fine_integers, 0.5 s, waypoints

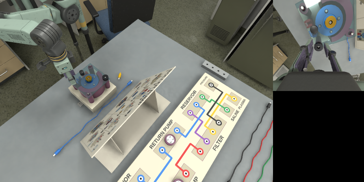R 603 -253 142, 0 0 -100, 94 -33 0, 35. Base. Camera 1075 -373 783, -30 37 -88, 74 67 3
60277,-25320,14188,25630,18132,5,3504,0,0,0

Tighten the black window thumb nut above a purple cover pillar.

60285,-25320,14257,12542,28788,14,3507,15,19,2
